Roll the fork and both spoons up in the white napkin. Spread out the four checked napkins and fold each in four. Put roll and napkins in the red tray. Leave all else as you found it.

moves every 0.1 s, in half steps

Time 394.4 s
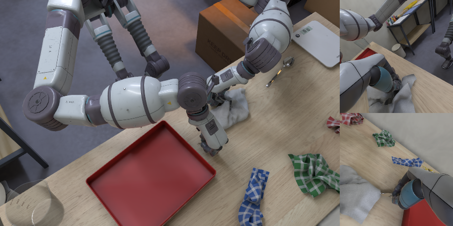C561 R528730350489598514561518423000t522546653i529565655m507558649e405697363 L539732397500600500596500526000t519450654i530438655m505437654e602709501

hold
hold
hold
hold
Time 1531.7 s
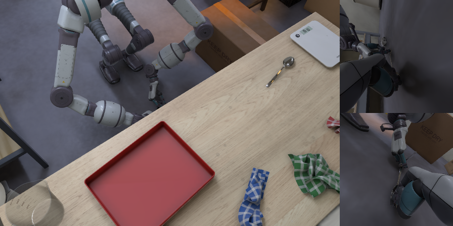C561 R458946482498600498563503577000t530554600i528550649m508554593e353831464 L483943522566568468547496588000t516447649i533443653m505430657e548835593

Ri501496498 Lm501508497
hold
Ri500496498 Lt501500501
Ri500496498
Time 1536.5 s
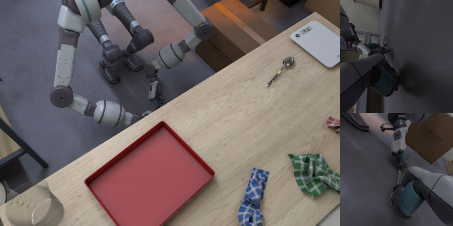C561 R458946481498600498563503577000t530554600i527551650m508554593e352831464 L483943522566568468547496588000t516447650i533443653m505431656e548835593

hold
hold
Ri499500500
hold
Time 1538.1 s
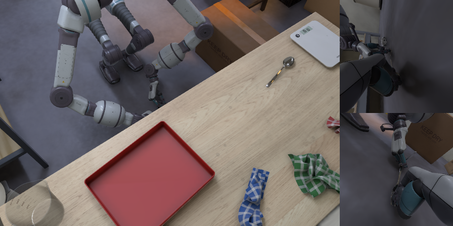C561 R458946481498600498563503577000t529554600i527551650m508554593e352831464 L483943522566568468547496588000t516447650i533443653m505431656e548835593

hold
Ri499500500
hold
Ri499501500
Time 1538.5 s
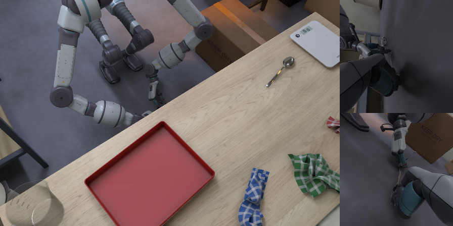C561 R458946481498600498563503577000t529554600i527551650m508554593e352831464 L483943522566568468547496588000t516447650i533443653m505431656e548835593

hold
Ri499501500
hold
Lt502500500
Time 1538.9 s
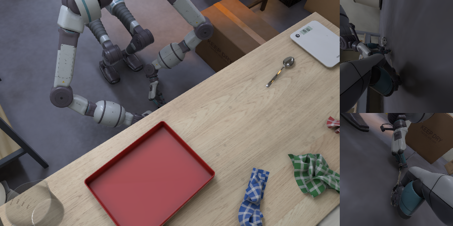C561 R458946481498600498563503577000t530554600i527551650m508554593e352831464 L483943522566568468547496588000t516447650i533443653m505432656e548835593

hold
Ri499500500
hold
hold
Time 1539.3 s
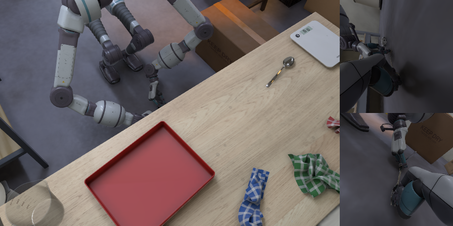C561 R458946482498600498563503577000t530554600i527551650m508554593e352831464 L483943522566568468547496588000t516447650i533443653m505432656e548835593

Ri499499500
hold
hold
hold
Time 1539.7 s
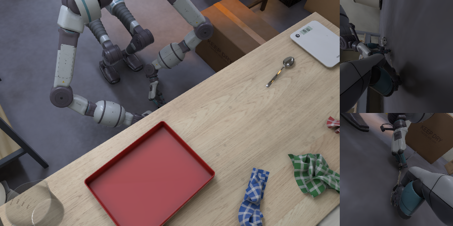C561 R458946481498600498563503577000t529554600i527551650m508554593e352831464 L483943522566568468547496588000t516447650i533443653m505432656e548835593

hold
Ri499500500
hold
Ri499501500
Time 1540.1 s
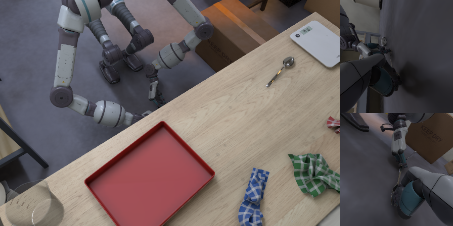C561 R458946481498600498563503577000t529554600i527551650m508554593e352831464 L483943522566568468547496588000t516447650i533443653m505432656e548835593

hold
Ri499501500
hold
hold
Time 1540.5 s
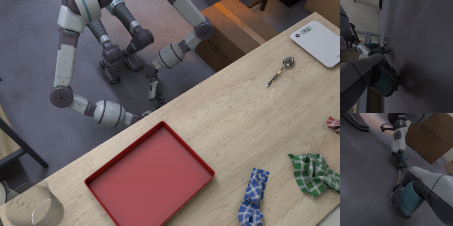C561 R458946481498600498563503577000t530554600i527552650m508554593e352831464 L483943522566568468547496588000t516447650i533443653m505432656e548835593

hold
Ri499500500
hold
hold
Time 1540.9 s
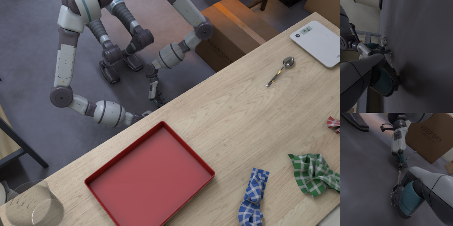C561 R458946481498600498563503577000t530554600i527552650m508554593e352831464 L483943522566568468547496588000t516447650i533443653m505432656e548835593

Ri499499500
hold
hold
hold
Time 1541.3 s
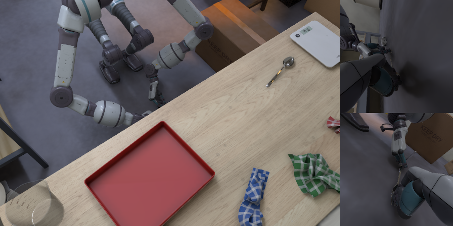C561 R458946481498600498563503577000t529554600i527551650m508554593e352831464 L483943522566568468547496588000t516447650i533443653m505432656e548835593

hold
Ri499500500
hold
Ri499501500
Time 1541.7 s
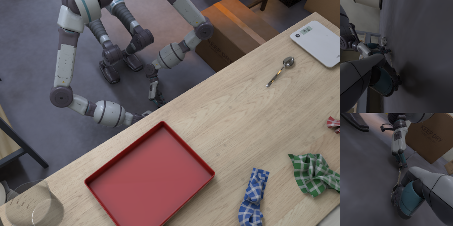C561 R458946481498600498563503577000t529554600i527552650m508554593e352831464 L483943522566568468547496588000t516447650i533443653m505432656e548835593

hold
Ri499501500
hold
hold
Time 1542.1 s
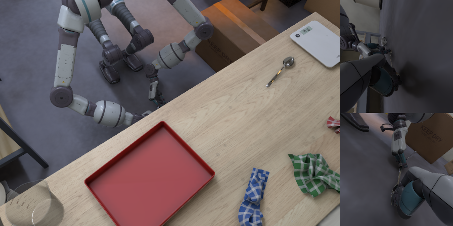C561 R458946481498600498563503577000t530554600i527552650m508554593e352831464 L483943522566568468547496588000t516447650i533443653m505432656e548835593

hold
hold
Ri499500500
hold
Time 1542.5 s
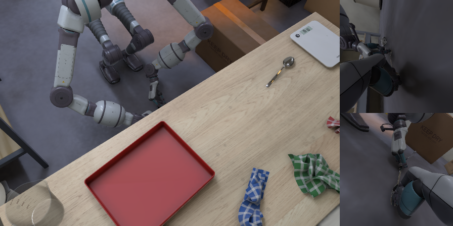C561 R458946481498600498563503577000t530554600i527552650m508554593e352831464 L483943522566568468547496588000t516447650i533443653m505432656e548835593

Li500499500
Ri500499500
hold
Li501497501
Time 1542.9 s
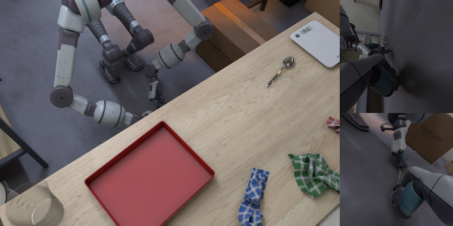C561 R458946481498600498563503577000t530554600i527551650m508554593e352831464 L483943522566568468547496588000t516448650i532444653m505432656e548835593

hold
hold
hold
Ri499500500
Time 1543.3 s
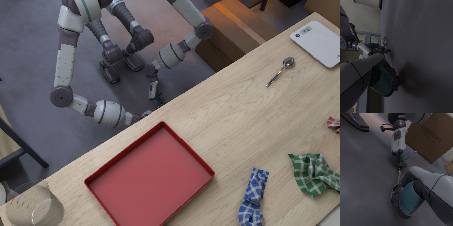C561 R458946481498600498563503577000t529554600i527551650m508554593e352831464 L483943522566568468547496588000t516448650i532444653m505432656e548835593

hold
Ri499501500 Lt501500500
hold
Ri499501500
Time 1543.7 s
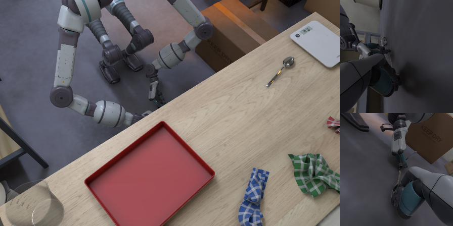C561 R458946481498600498563503577000t530554600i527552650m508554593e352831464 L483943522566568468547496588000t516448650i532444653m505432656e548835593

hold
hold
hold
Ri499500500
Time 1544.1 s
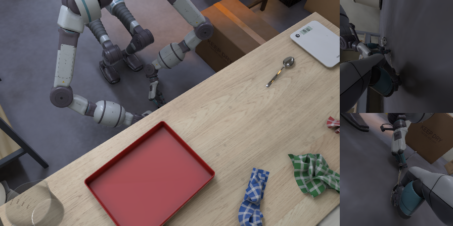C561 R458946481498600498563503577000t530554600i527552650m508554593e352831464 L483943522566568468547496588000t516448650i532444653m505432656e548835593

hold
Ri500499500
hold
hold
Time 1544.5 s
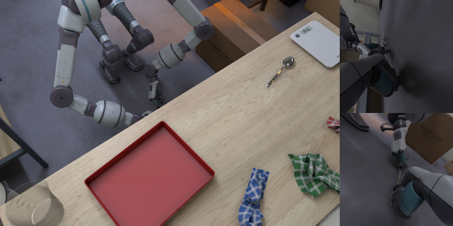C561 R458946481498600498563503577000t530554600i527551650m508554593e352831464 L483943522566568468547496588000t516448650i532444653m505432656e548835593

hold
hold
hold
hold
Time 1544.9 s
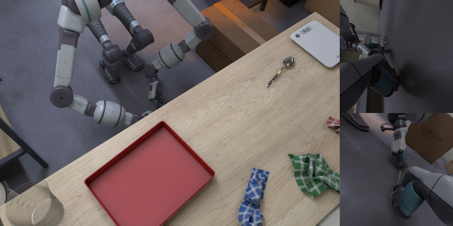C561 R458946481498600498563503577000t530554600i527551650m508554593e352831464 L483943522566568468547496588000t516448650i532444653m505432656e548835593

Ri499500500
hold
hold
Ri499501500
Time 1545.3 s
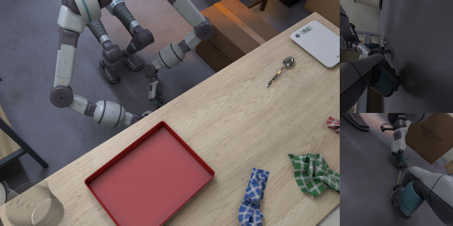C561 R458946481498600498563503577000t530554600i527552650m508554593e352831464 L483943522566568468547496588000t516448650i532444653m505432656e548835593

hold
hold
hold
hold
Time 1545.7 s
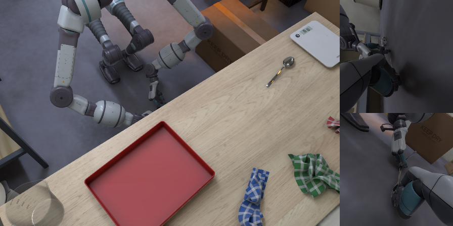C561 R458946481498600498563503577000t530554600i527552650m508554593e352831464 L483943522566568468547496588000t516448650i532444653m505432656e548835593

Ri499500500
hold
Ri500499500
hold
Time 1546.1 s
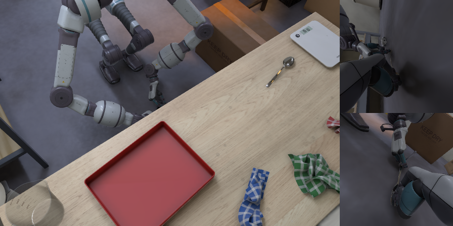C561 R458946481498600498563503577000t530554600i527552650m508554593e352831464 L483943522566568468547496588000t516448650i532444653m505432656e548835593

hold
hold
hold
hold
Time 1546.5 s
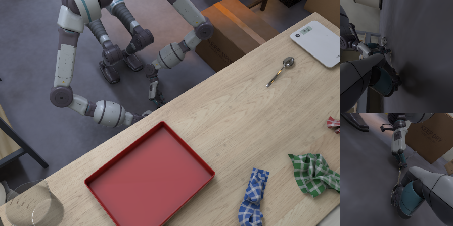C561 R458946481498600498563503577000t530554600i527552650m508554593e352831464 L483943522566568468547496588000t516448650i532444653m505432656e548835593

Ri499500500
Li502497501
hold
Ri499501500
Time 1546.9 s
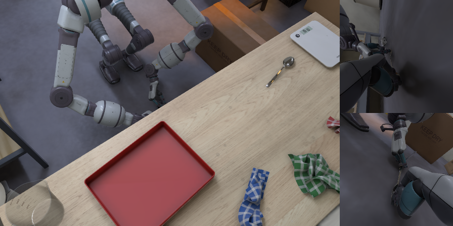C561 R458946481498600498563503577000t529554600i527552650m508554593e352831464 L483943522566568468547496588000t516448650i533444653m505432656e548835593

hold
Ri499501500 Li501497501
hold
hold
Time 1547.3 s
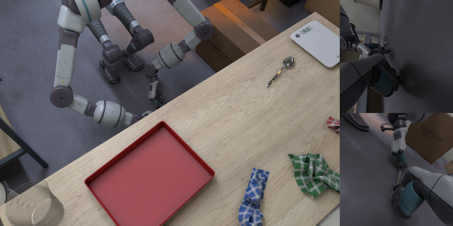C561 R458946481498600498563503577000t530554600i527552650m508554593e352831464 L483943522566568468547496588000t516448650i533444653m505432656e548835593

Ri499500500 Li500497501
hold
hold
Ri500499500
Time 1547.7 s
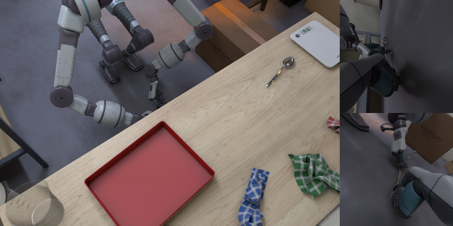C561 R458946481498600498563503577000t530554600i527552650m508554593e352831464 L483943522566568468547496588000t516448650i532444653m505432656e548835593

hold
Ri500499499
hold
hold
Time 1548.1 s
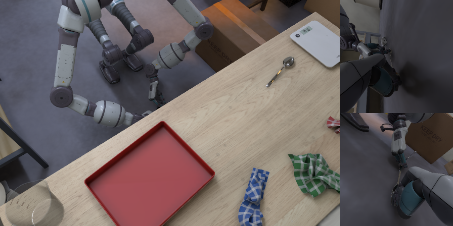C561 R458946482498600498563503577000t530554600i527552650m508554593e353831464 L483943522566568468547496588000t516448650i532444653m505432656e548835593

hold
Ri500498500
hold
Ri500497499
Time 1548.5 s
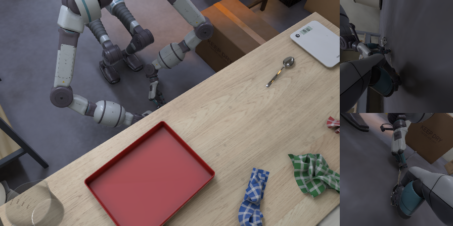C561 R458946482498600498563503577000t530554600i527551650m508554593e352831464 L483943522566568468547496588000t516448650i532444653m505432656e548835593

hold
hold
Ri500498499
hold
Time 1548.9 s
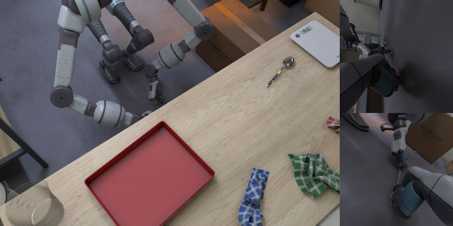C561 R458946482498600498563503577000t530554600i527551650m508554593e352831464 L483943522566568468547496588000t516448650i532444653m505432656e548835593

hold
hold
hold
Ri500499499
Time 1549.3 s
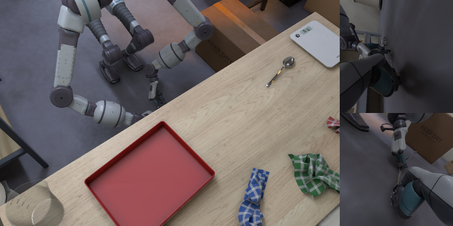C561 R458946482498600498563503577000t530554600i527551650m508554593e352831464 L483943522566568468547496588000t516448650i532444653m505432656e548835593

hold
hold
hold
Ri500498499
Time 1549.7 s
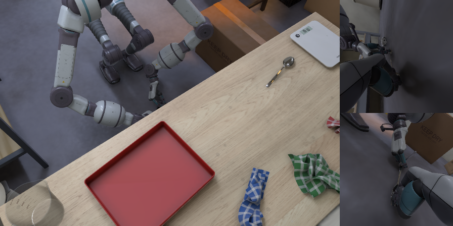C561 R458946482498600498563503577000t530554600i527551650m508554593e353831464 L483943522566568468547496588000t516448650i532443653m505432656e548835593

hold
Ri500497499 Lt502499500
hold
Ri501496499
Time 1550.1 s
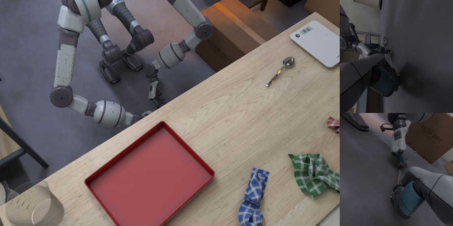C561 R458946482498600498563503577000t530554600i527551650m508554593e353831464 L483943522566568468547496588000t516448650i532443653m505431656e548835593

Lt502500500
hold
Ri500496498
Ri499497498
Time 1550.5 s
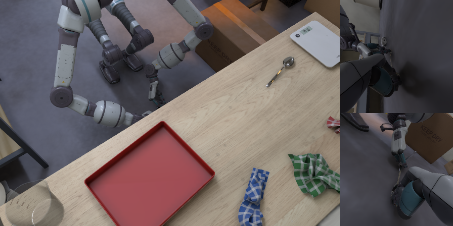C561 R458946481498600498563503577000t529554600i528551650m508554593e352831464 L483943522566568468547496588000t516448650i532443653m505432656e548835593

hold
Ri500499499
hold
hold
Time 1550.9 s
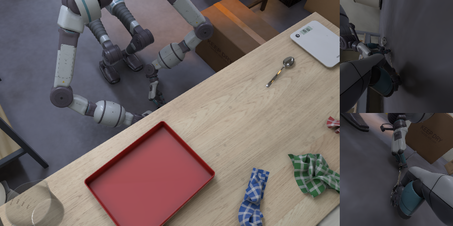C561 R458946482498600498563503577000t530554600i527551650m508554593e353831464 L483943522566568468547496588000t516448650i532443653m505432656e548835593

hold
hold
Ri500498499
hold
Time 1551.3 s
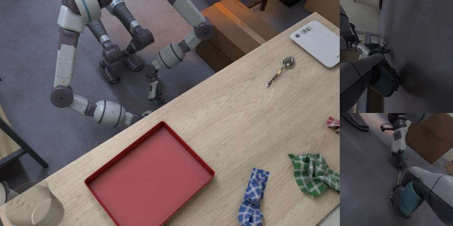C561 R458946482498600498563503577000t530554600i527551649m508554593e353831464 L483943522566568468547496588000t516448650i533443653m505431656e548835593

hold
Ri500497499
hold
hold
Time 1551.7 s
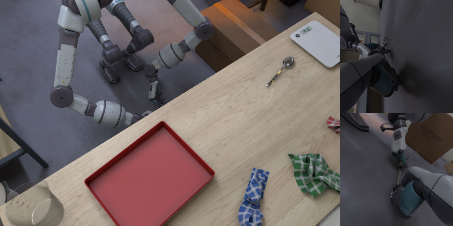C561 R458946482498600498563503577000t530554600i528550650m508554593e353831464 L483943522566568468547496588000t516448650i533443653m505431656e548835593

hold
hold
hold
Ri500498499
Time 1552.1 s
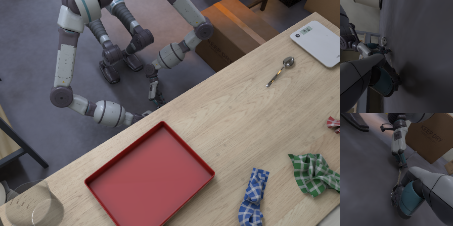C561 R458946482498600498563503577000t530554600i527550650m508554593e353831464 L483943522566568468547496588000t516448650i533443653m505431656e548835593

hold
hold
hold
Ri500499499
